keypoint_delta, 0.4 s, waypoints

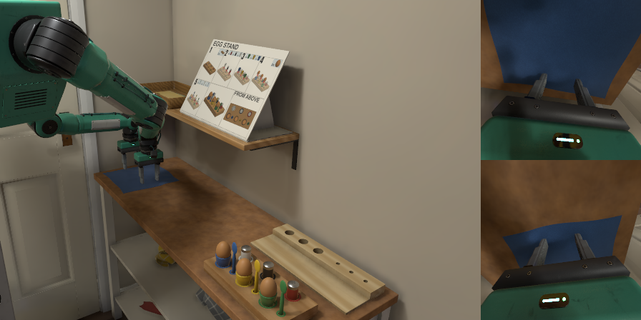R -360 713 1621, -1 100 1, -82 0 -58, 56. L -469 712 1769, -1 100 0, -80 0 -60, 57. Base. Camera 741, 1 35 93, 100 -3 0

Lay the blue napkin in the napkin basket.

R498511503501499500500499501 L500510504497500498505500502 B500500500
